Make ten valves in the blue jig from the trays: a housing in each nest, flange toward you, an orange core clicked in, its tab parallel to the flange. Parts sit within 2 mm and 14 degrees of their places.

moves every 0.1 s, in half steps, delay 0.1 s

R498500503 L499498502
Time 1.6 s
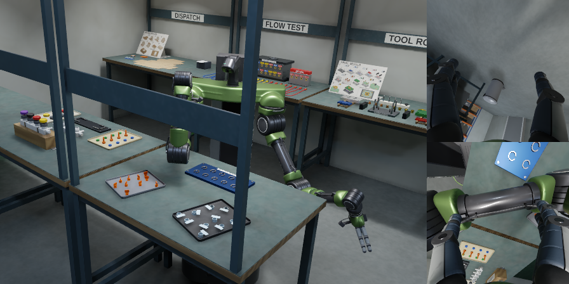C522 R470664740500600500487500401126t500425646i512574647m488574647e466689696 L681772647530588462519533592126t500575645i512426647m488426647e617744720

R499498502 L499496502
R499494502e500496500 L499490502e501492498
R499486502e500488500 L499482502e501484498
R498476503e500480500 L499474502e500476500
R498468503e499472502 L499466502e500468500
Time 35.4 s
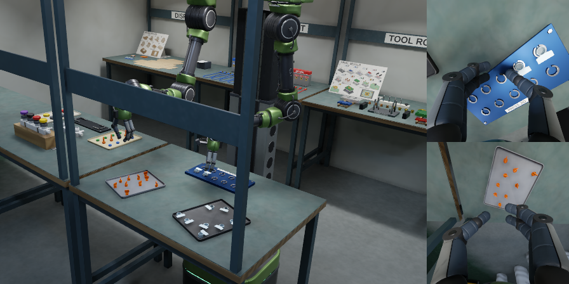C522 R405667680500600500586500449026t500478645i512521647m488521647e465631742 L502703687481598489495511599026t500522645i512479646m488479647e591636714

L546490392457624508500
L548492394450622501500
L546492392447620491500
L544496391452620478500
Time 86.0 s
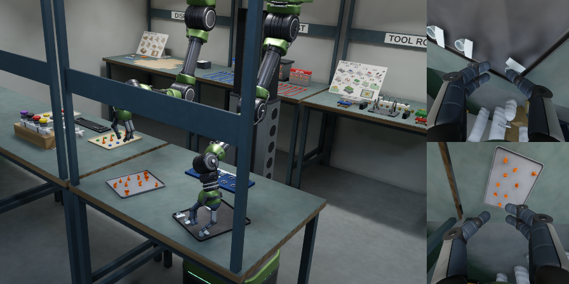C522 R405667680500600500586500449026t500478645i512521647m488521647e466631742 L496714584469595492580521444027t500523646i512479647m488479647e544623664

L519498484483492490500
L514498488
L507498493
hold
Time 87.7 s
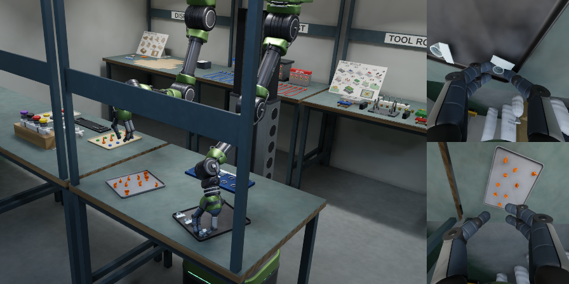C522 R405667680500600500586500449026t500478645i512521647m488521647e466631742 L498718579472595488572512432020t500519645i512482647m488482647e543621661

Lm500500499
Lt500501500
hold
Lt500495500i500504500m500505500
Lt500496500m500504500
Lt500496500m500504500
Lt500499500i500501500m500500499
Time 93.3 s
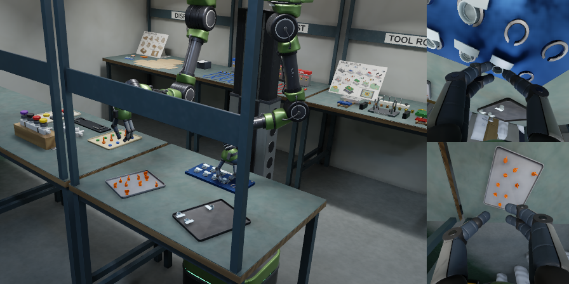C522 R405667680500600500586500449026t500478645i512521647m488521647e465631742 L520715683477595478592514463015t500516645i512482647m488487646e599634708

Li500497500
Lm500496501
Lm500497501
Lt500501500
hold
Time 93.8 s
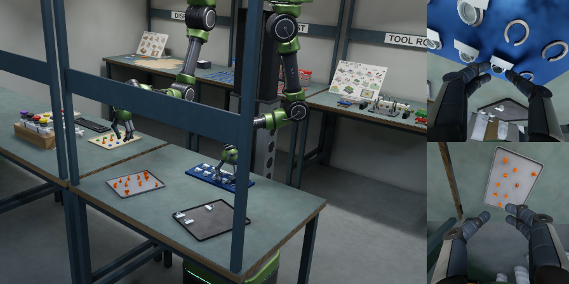C522 R405667680500600500586500449026t500478645i512521647m488521647e465631742 L520715683477595478592514463025t500521645i512479647m488480647e599634708

Lm500499500
L502496501
L502474501
L501452498501502498500
L495442479502512497500
L489448450507528493500m500499500
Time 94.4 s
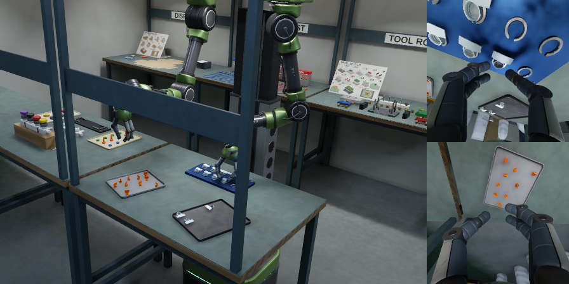C522 R405667680500600500586500449026t500478645i512521647m488521647e465631742 L520711682477595479592513462025t500522645i512479647m488480647e600634708

L479458406511548488500
L472470368515564483500
L468482343514574481500
L467494330512580477500
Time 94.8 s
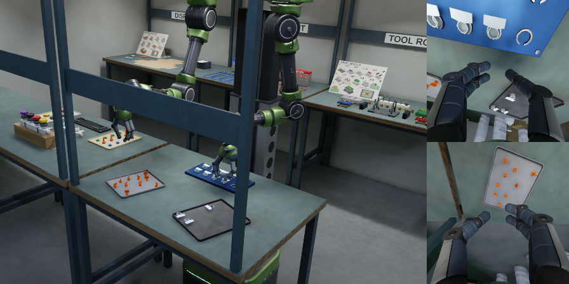C522 R405667680500600500586500449026t500478645i512521647m488521647e465631742 L516704667480598492579512439026t500522645i512479647m488479647e595635713

L467508328509582474500
L466524332504580474500
L473548360502568477500
L480564394500554483500
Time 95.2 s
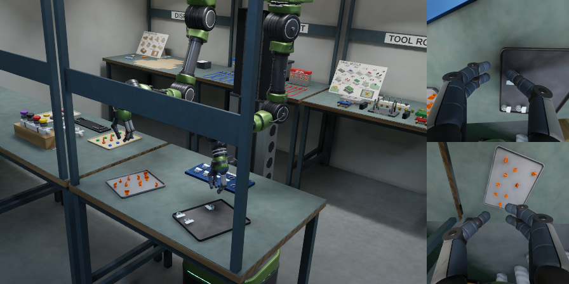C522 R405667680500600500586500449026t500478645i512521647m488521647e465631742 L511706643491600505550508414026t500522645i512479647m488479647e576638708

L489552440498534489500
L494530474
hold
hold
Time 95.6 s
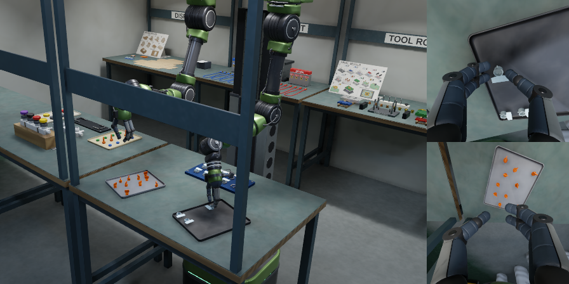C522 R405667680500600500586500449026t500478645i512521647m488521647e465631742 L509714629501600506528505404026t500522645i512479647m488479647e566637699

hold
hold
hold
L499508502
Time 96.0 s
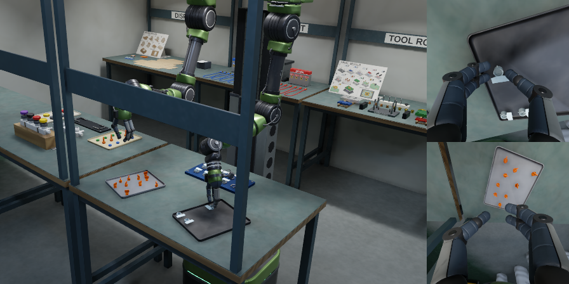C522 R405667680500600500586500449026t500478645i512521647m488521647e465631742 L509715629501600505527505404026t500522645i512479647m488479647e566637699

L499518502
L499522502
L499520502
L500512500
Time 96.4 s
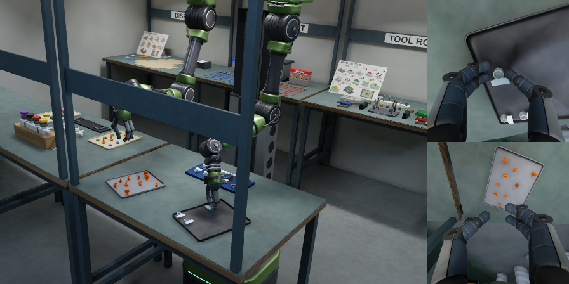C522 R405667680500600500586500449026t500478645i512521647m488521647e465631742 L509717629501600505527505404026t500522645i512479647m488479647e565637699

hold
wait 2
Lt500496500i500505500m500504500
Lm500505500
Lt500495500i500505500m500505500
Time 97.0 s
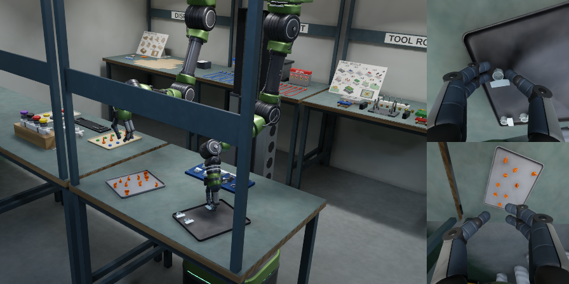C522 R405667680500600500586500449026t500478645i512521647m488521647e465631742 L508719629501600505527505404023t500520645i512481647m488480647e565637698

Lt500495500i500506500m500505500
Lt500495500m500505500
Lt500498499i500503499m500502499
L500498503t500497498m500503498
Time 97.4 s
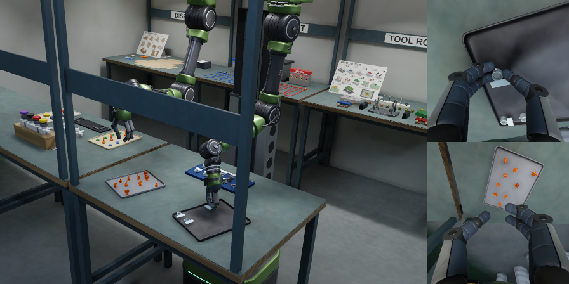C522 R405667680500600500586500449026t500478645i512521647m488521647e465631742 L508719629501600505527505404014t500516646i512486647m488484647e565637698

L500486503t500495498i500503499m500506498
L502470504502498501500
L505452514502480501500
L510442527502456504500
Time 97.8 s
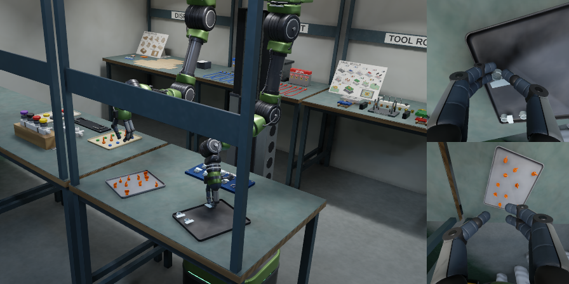C522 R405667680500600500586500449026t500478645i512521647m488521647e465631742 L508716629501600506528505404011t500515645i512489646m488484647e565637699

L516448553504422505500t500497499
L522460572505396506500
L527474586503378512500
L529484590500372517500
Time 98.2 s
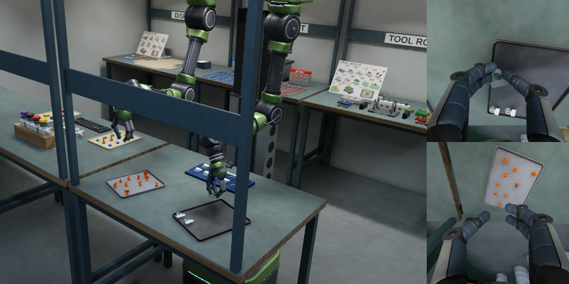C522 R405667680500600500586500449026t500478645i512521647m488521647e465631742 L511708638494600506567509426011t500515645i512490646m488484647e568637701

L531492594496368522500
L531494594497368525500
L530496596497368528500
L530496596500370530500
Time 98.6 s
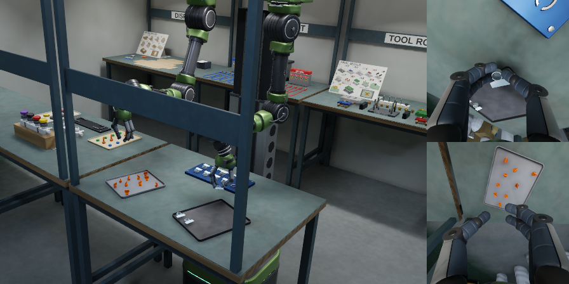C522 R405667680500600500586500449026t500478645i512521647m488521647e465631742 L514706651481598496597518481011t500515645i512490646m488484647e576638708

L530498596504370528500
L528498594508370523500
L526500593512368514500
L523502594515368506500
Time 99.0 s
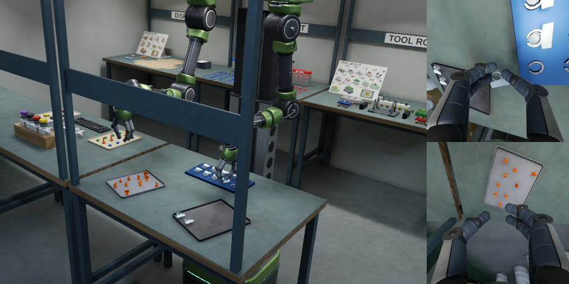C522 R405667680500600500586500449026t500478645i512521647m488521647e465631742 L519706668476594477574533558011t500515645i512490646m488484647e589636717

L523504594514368501500
L522506595514368495500
L522512595510368490500
L522518592507370487500
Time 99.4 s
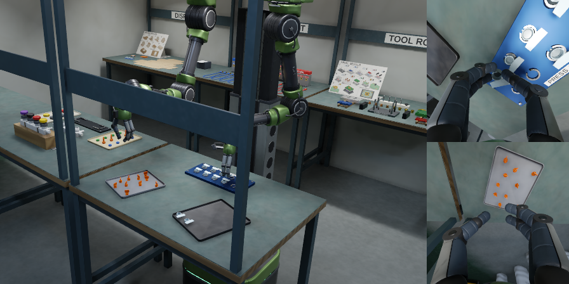C522 R405667680500600500586500449026t500478645i512521647m488521647e465631742 L523706682496596472514528595011t500515645i512490646m488484647e599633719

L518526577504388491500
L515530561502412494500
L507522537501446498500
L504512518500472500500
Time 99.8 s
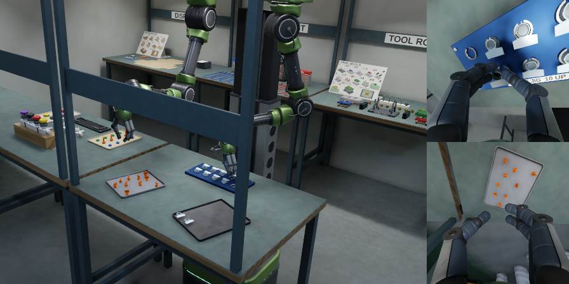C522 R405667680500600500586500449026t500478645i512521647m488521647e465631742 L527710693517596477462528588011t500515645i512490646m488484647e605632716

hold
Lt500497500m500507498
L500500503
hold
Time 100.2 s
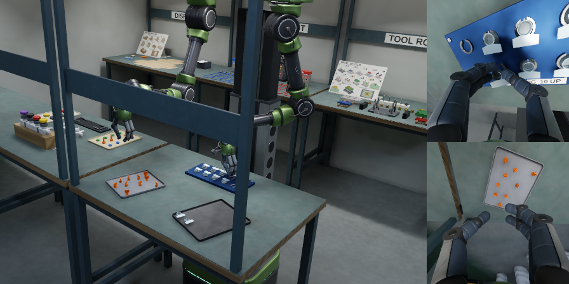C522 R405667680500600500586500449026t500478645i512521647m488521647e465631742 L527711696519596479451528583011t500515645i512490646m488484647e606632715

hold
L502512501500504500500
L503522502498508499500
L503524502
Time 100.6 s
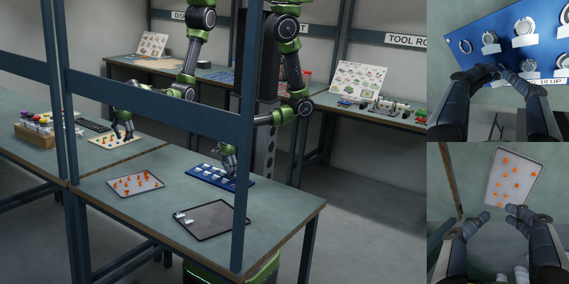C522 R405667680500600500586500449026t500478645i512521647m488521647e465631742 L527712696519596479452528583011t500515646i512490646m488485647e606632715

L500518503500504500500
L502510501509502509500
L504504498516502519500
L508502496524500528500
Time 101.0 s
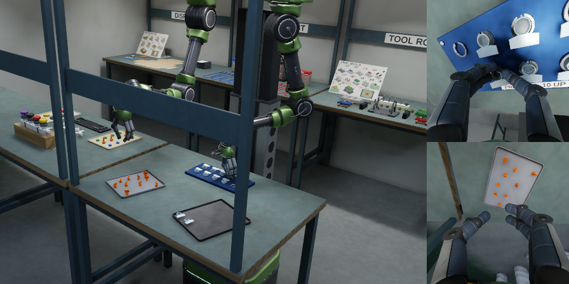C522 R405667680500600500586500449026t500478645i512521647m488521647e465631742 L527715696517597480454525585011t500515646i512490646m488484647e605632715

L508502496525500530500
L507500497520500524500
hold
hold
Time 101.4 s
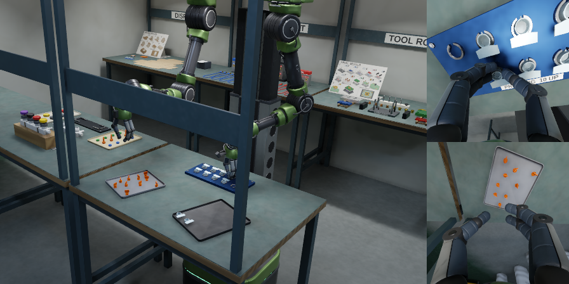C522 R405667680500600500586500449026t500478645i512521647m488521647e465631742 L528715695502600493452507587011t500515646i512490646m488484647e606630724

L502504501
hold
hold
L500500503
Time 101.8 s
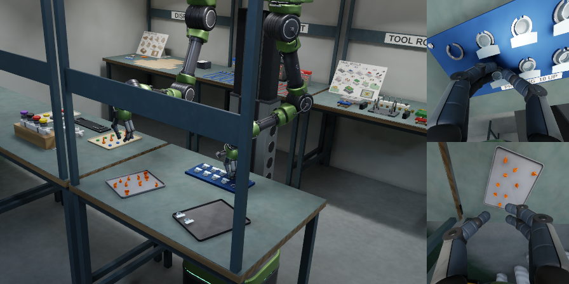C522 R405667680500600500586500449026t500478645i512521647m488521647e465631742 L528715695501600494452506587011t500515646i512490646m488484647e605630725

hold
hold
L502500501
hold
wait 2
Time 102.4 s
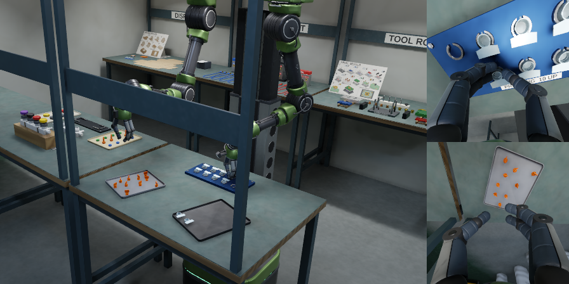C522 R405667680500600500586500449026t500478645i512521647m488521647e465631742 L528715695501600494452506587011t500515646i512490646m488484647e606630726

hold
Lt500497499m500504499
Lt500499500m500501500
Lt500501500i500499500m500499500
Lt500502500i500497500m500497500
Lt500504500i500496500m500496500
Lt500505500i500494500m500495500
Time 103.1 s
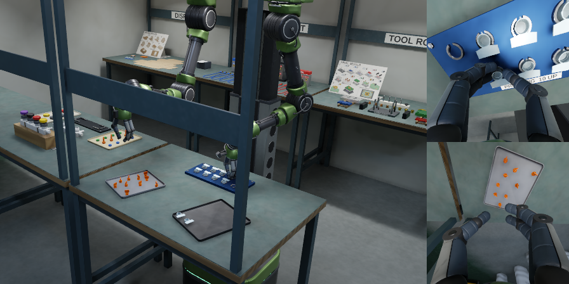C522 R405667680500600500586500449026t500478645i512521647m488521647e465631742 L528715695501600494452506587012t500516646i512490646m488484647e606630726

Lt500506500i500492501m500496500
Lt500504500m500498500
Li500495501
Lt500500499
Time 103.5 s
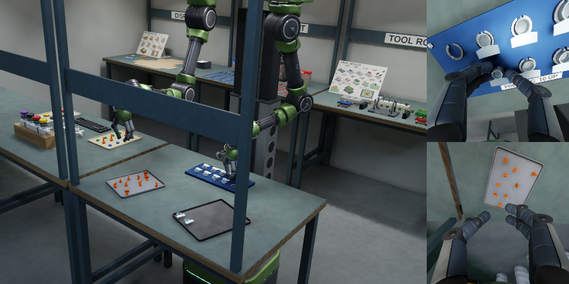C522 R405667680500600500586500449026t500478645i512521647m488521647e465631742 L528715695501600494452506587024t500522646i512483646m488479647e605630726

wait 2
L500494503
L500474503
L498454499499504502500
L493444485498522506500
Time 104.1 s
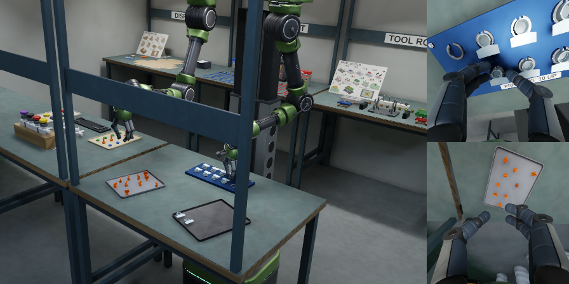C522 R405667680500600500586500449026t500478645i512521647m488521647e465631742 L528714695501600494452506587026t500522645i512480647m488479647e606630726

L486444468495548511500
L475452440485580517500
L464462420477606518500
L458474405468622517500
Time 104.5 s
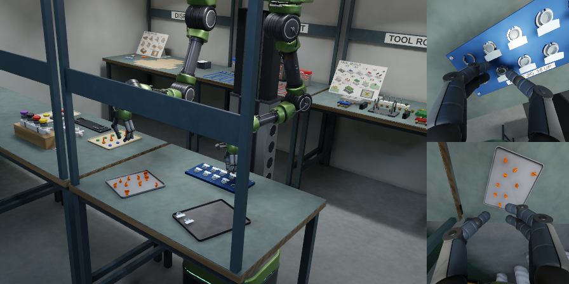C522 R405667680500600500586500449026t500478645i512521647m488521647e465631742 L526705690494599491472507596026t500522645i512480647m488479647e603630727

L456484401462628512500
L454488400454628509500
L453490402450626501500
L453494402451626492500
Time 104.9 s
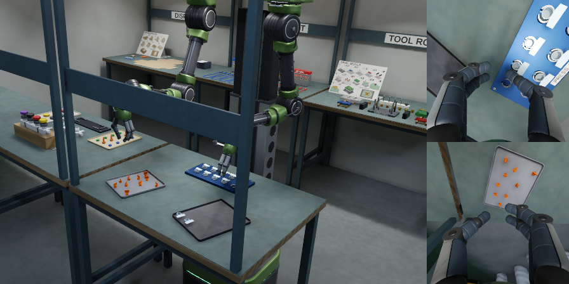C522 R405667680500600500586500449026t500478645i512521647m488521647e465631742 L518702674475595482539527588026t500522645i512480647m488479647e593635721

L453496402456624478500
L450502399467626467500
L448504398476626455500
L446504397480626456500
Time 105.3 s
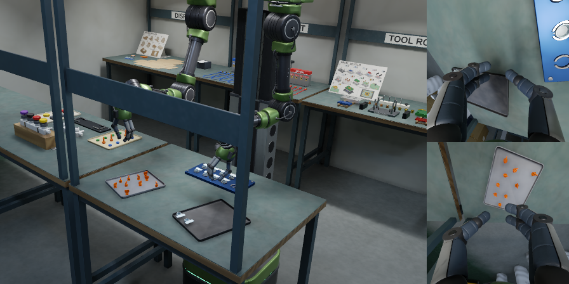C522 R405667680500600500586500449026t500478645i512521647m488521647e465631742 L509701657468593480587537531026t500522645i512480647m488479647e582637712

L448502395482626460500
L449502396486628465500
L451502398488630469500
L451504398490632473500
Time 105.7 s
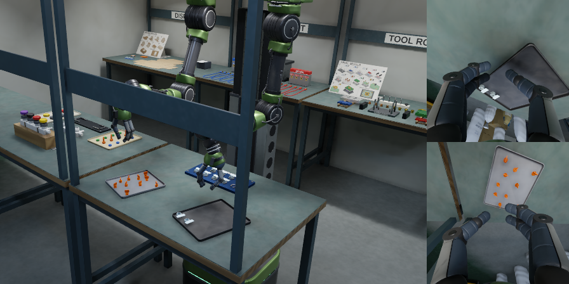C522 R405667680500600500586500449026t500478645i512521647m488521647e465631742 L500702639480597490591515461026t500522645i512480647m488479647e567637701

L450504395493632475500
L449506394497632480500
L449508394500632483500
L449520394502634487500
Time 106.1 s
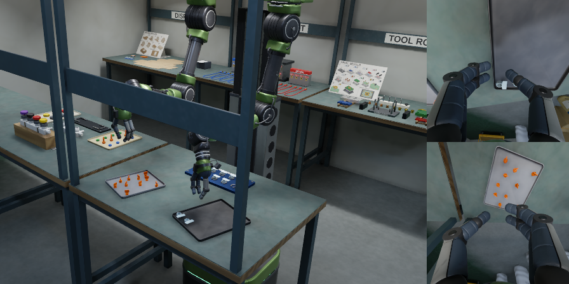C522 R405667680500600500586500449026t500478645i512521647m488521647e465631742 L493703625489599498548503413026t500522645i512480647m488479647e557635693

L450534399504630491500
L458554415502610497500
L469562438500584500500
L483548465498550503500
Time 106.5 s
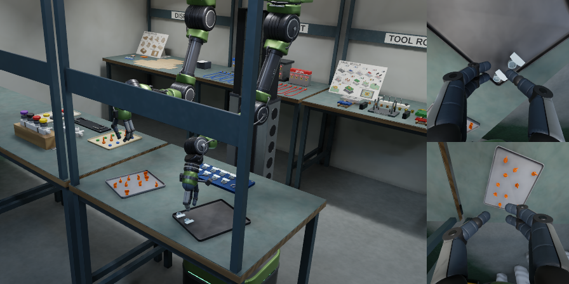C522 R405667680500600500586500449026t500478645i512521647m488521647e466631742 L484708606501600506468506405026t500522645i512480647m488479647e548630680

L492526484
hold
hold
hold
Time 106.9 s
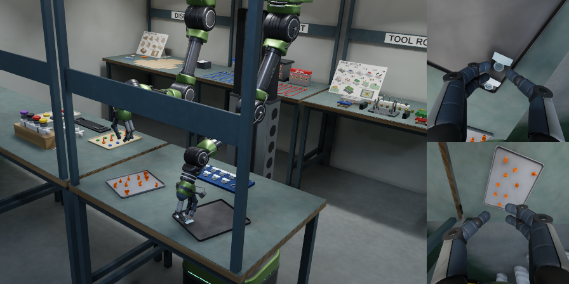C522 R405667680500600500586500449026t500478645i512521647m488521647e466631742 L482715601502600506449506414026t500522645i512480647m488479647e545627674

L502498504502500501500
L506496509509500494500
L512494514518500489500
L516492519525500483500
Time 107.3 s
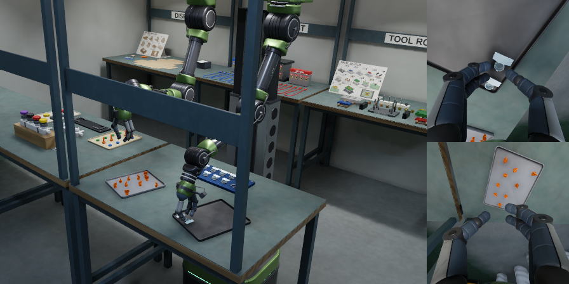C522 R405667680500600500586500449026t500478645i512521647m488521647e466631742 L482715602502600507448507415026t500522645i512480647m488479647e544627674

L520492520525500483500
L514498515517500487500
L509506509
L504510505
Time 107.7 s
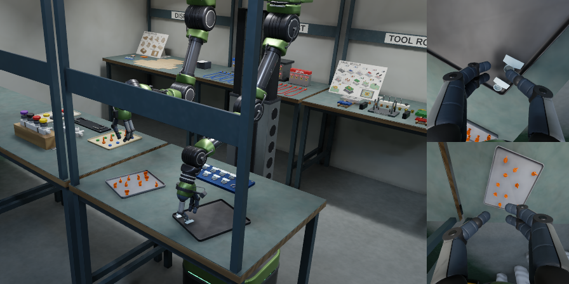C522 R405667680500600500586500449026t500478645i512521647m488521647e466631742 L485714604511598519450522416026t500522645i512480647m488479647e541624670

L502512504
hold
L502502501
L504500498
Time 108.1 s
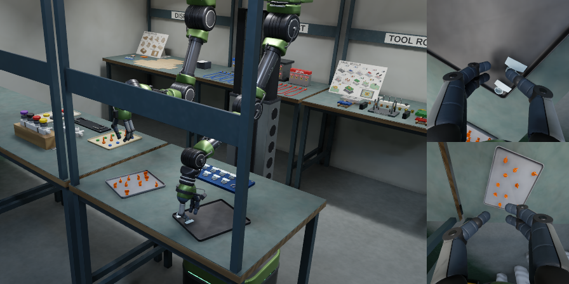C522 R405667680500600500586500449026t500478645i512521647m488521647e466631742 L486716605512597520450524417026t500522645i512480647m488479647e540623668

L510498497
L514498495
L517498493
L517498493
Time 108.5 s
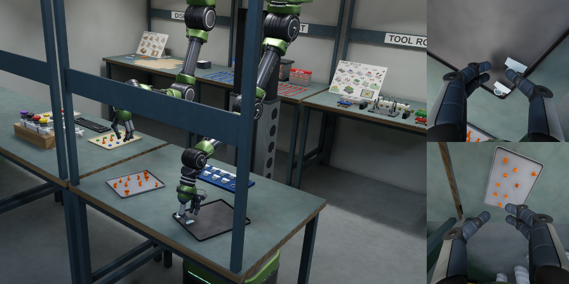C522 R405667680500600500586500449026t500478645i512521647m488521647e466631742 L486716604512597520450524417026t500522645i512480647m488479647e541623668

L514498495
L508496499
L502492501
L500486503
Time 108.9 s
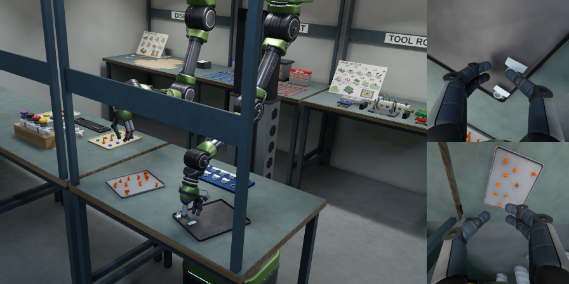C522 R405667680500600500586500449026t500478645i512521647m488521647e466631742 L488716603512597520450523417026t500522645i512480647m488479647e542624668

L499480502
L494484498493500507500
L485492494483502513500
L480500490477502518500
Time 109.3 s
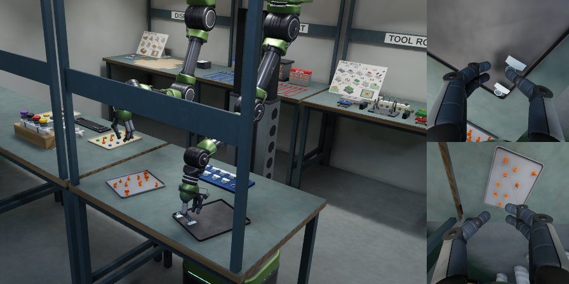C522 R405667680500600500586500449026t500478645i512521647m488521647e466631742 L488714603511597519450522416026t500522645i512480647m488479647e543625669

L478500489475500517500
L486500492482500511500
L492500497490500507500
hold
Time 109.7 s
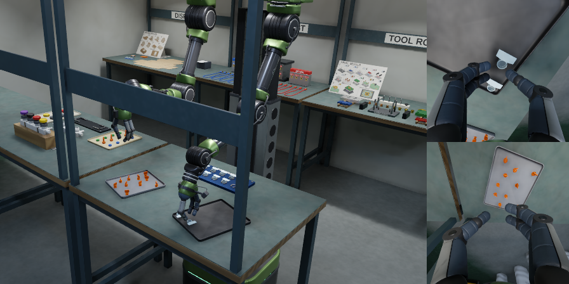C522 R405667680500600500586500449026t500478645i512521647m488521647e466631742 L485714601503600508448509415026t500522645i512480647m488479647e546628674

L500498500
hold
hold
L504500498t500499500i500502500m500502500
L505502496t500496499i500504499m500504499
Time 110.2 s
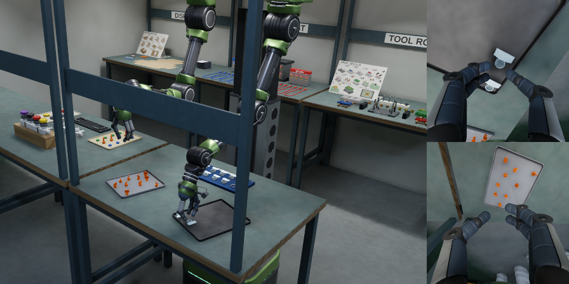C522 R405667680500600500586500449026t500478645i512521647m488521647e466631742 L484714600501600506448505415026t500522645i512480647m488479647e546628674

L505502496t500499500i500501500m500502500
Lt500496499i500503499m500504499
Lt500500501i500501500m500501500
Lt500497499i500503499m500503499
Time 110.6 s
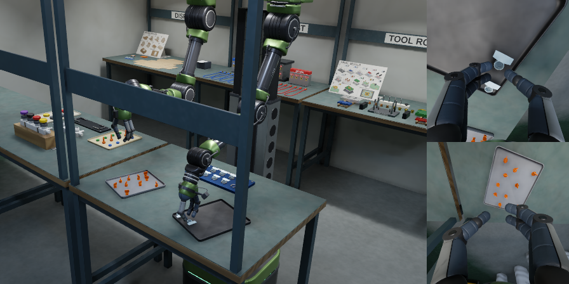C522 R405667680500600500586500449026t500478645i512521647m488521647e466631742 L484714600501600506448505415020t500519645i512482646m488482646e546628674

Lt500500501i500499500m500499500
hold
L502504501t500501501i500498501
L503514502
L503520502
L503520502
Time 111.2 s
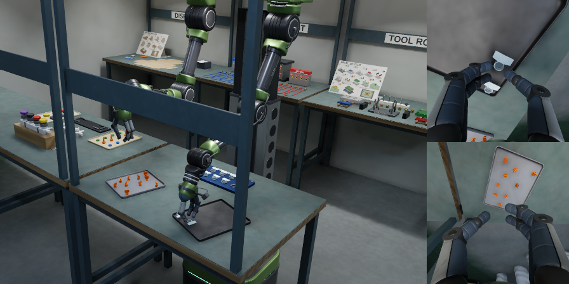C522 R405667680500600500586500449026t500478645i512521647m488521647e466631742 L484715600501600506448505415020t500519646i512482647m488482646e546627673

L500516503
hold
hold
L502500501
